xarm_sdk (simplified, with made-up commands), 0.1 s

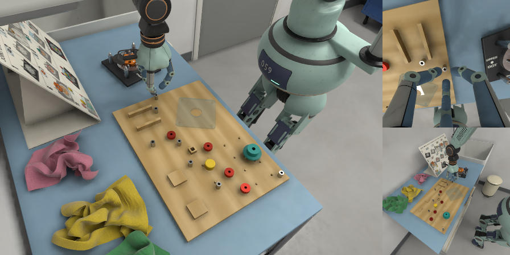R 481 -72 58, 0 -1 -100, -65 -76 1, 21, tips 0 -19 146, 16 9 147, -16 9 146. Base. Camera 740 479 606, -38 -52 -77, -85 53 6
arm.set_servo_cartesian([481.5, -71.5, 58.1, 179.6, -0.5, -40.4])
arm.set_gripper_position(127)
arm.move_thumb(0.0, -18.6, 146.4)
arm.move_index(16.1, 9.4, 146.6)
arm.move_middle(-16.2, 9.1, 146.3)
base.move(0.0, 0.0, 0.0)

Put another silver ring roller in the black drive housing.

arm.set_servo_cartesian([482.0, -68.5, 49.3, 180.2, -0.1, -40.2])
arm.set_gripper_position(126)
arm.move_thumb(0.0, -17.8, 146.4)
arm.move_index(16.2, 9.4, 146.5)
arm.move_middle(-16.3, 9.1, 146.3)
